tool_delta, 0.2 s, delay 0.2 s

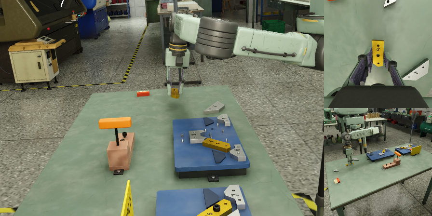R 22 382 1238, -13 99 6, 99 12 5, 28. Base. Camera 446, -2 34 94, 100 7 0

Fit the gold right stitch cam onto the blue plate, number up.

R408510469514509422490 B500500500
